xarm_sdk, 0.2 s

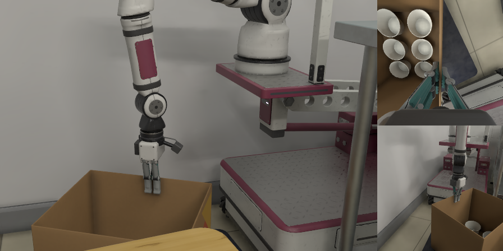R 721 80 325, -2 0 -100, -50 -87 1, 4. Camera 979 1239 909, -28 -90 -32, -96 29 1
arm.set_servo_cartesian([721.0, 80.3, 324.8, 179.5, 0.8, -29.8])
arm.set_gripper_position(27)

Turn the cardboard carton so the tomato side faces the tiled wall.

arm.set_servo_cartesian([744.1, 69.8, 325.0, 179.5, 0.4, -20.3])
arm.set_gripper_position(0)
